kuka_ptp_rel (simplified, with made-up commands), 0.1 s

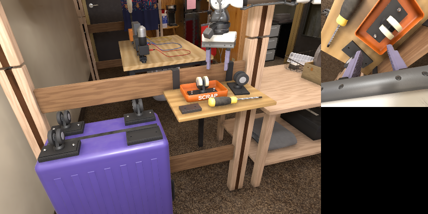R joints 91 99 -93 89 -80 88 -86, 627 -407 847, 0 0 -100, 99 -11 0, 54. Torso joints 543. Base. Camera 568 364 1101, 32 -82 -48, -94 -32 -7

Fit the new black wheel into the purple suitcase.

PTP_REL {A1 2.27, A2 0.38, A3 -0.24, A4 0.78, A5 0.51, A6 0.01, A7 10.91}
SET_torso({t1 -1.3})
